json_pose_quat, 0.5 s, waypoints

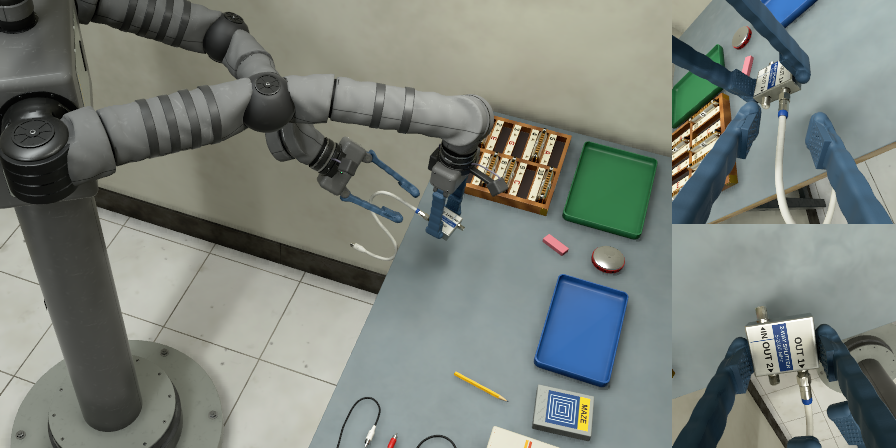R 719 -220 925, -3 3 -100, -72 -70 0, 54. L 646 -185 944, 79 -31 -53, -61 -38 -69, 40. Camera 243 -1366 2241, 15 66 -74, 98 -21 2
{"right": {"position": [0.719, -0.220, 0.925], "rotation": [0.008, -0.921, 0.389, 0.019], "gripper": 0.054}, "left": {"position": [0.646, -0.185, 0.944], "rotation": [0.137, -0.690, 0.537, -0.466], "gripper": 0.040}}

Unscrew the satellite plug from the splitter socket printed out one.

{"right": {"position": [0.718, -0.221, 0.926], "gripper": 0.044}, "left": {"position": [0.664, -0.193, 0.932], "rotation": [0.206, -0.637, 0.566, -0.481], "gripper": 0.024}}
